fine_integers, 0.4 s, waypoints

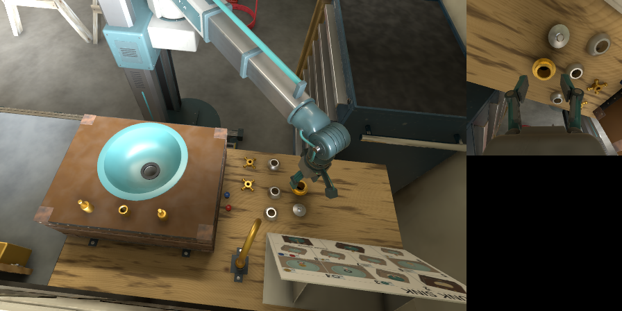R 568 -611 79, 0 0 -100, -90 -44 0, 60. Camera 362 -970 823, -3 49 -87, 99 11 3
56820,-61070,7917,26634,-16590,48,5976

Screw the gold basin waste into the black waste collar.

56914,-61045,4385,26632,-16590,56,5979
